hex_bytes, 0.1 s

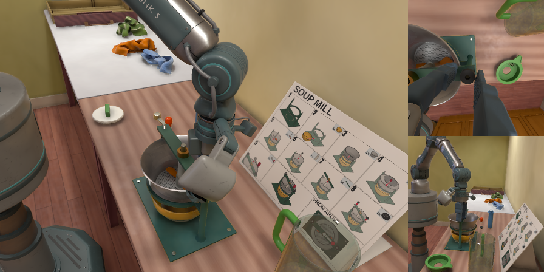R 43 440 408, 1 100 -6, 15 -6 -99, 39. Camera 1413, 5 60 80, 100 -8 0

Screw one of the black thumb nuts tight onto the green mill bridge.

8358058027F982753D90C
